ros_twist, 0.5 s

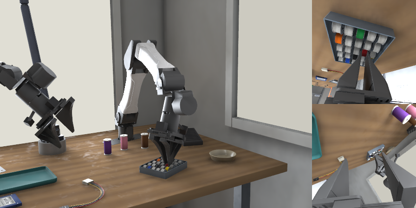R 217 -55 106, 40 57 -72, -41 81 42, 75. L 457 167 27, 6 -36 -93, 97 23 -3, 11. Camera 1187 -531 376, -74 66 -16, 67 74 -2

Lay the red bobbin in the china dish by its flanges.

right_twist: {linear: {x: 0.000, y: 0.000, z: 0.000}, angular: {x: 0.00, y: 0.00, z: 0.00}}
right_gripper: {position: 0.075}
left_twist: {linear: {x: 0.004, y: 0.005, z: 0.071}, angular: {x: -0.01, y: -0.16, z: 0.00}}
left_gripper: {position: 0.009}
